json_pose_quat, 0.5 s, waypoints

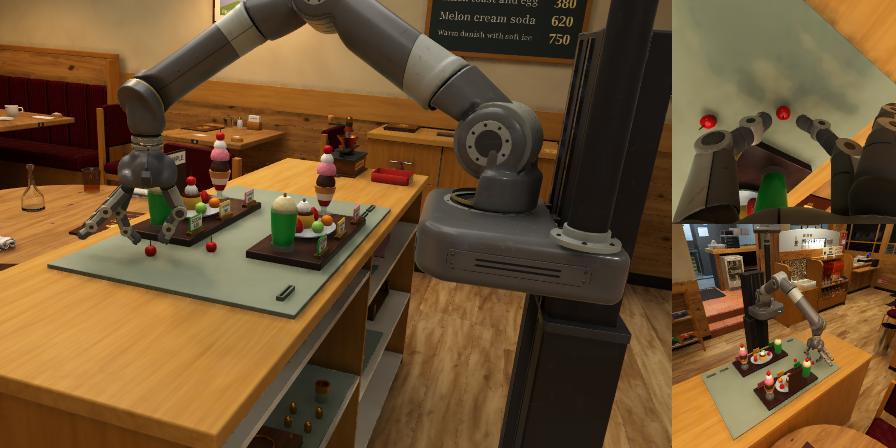R 721 -76 58, 0 0 -100, 91 42 0, 32, tips 0 -29 176, 30 123 159, 0 27 178, -30 123 159. Base. Camera 127 943 444, 19 -94 -29, -97 -21 7
{"arm": {"position": [0.721, -0.076, 0.058], "rotation": [0.001, -0.536, -0.844, 0.001], "gripper": 0.032, "thumb": [0.000, -0.029, 0.176], "index": [0.030, 0.123, 0.159], "middle": [0.000, 0.027, 0.178], "ring": [-0.030, 0.123, 0.159]}, "base": [0.000, 0.000, 0.000]}

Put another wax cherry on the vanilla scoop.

{"arm": {"position": [0.721, -0.076, 0.037], "rotation": [-0.001, -0.537, -0.844, -0.001], "gripper": 0.020, "thumb": [0.000, -0.022, 0.176], "index": [0.030, 0.125, 0.157], "middle": [0.000, 0.020, 0.178], "ring": [-0.030, 0.125, 0.157]}}
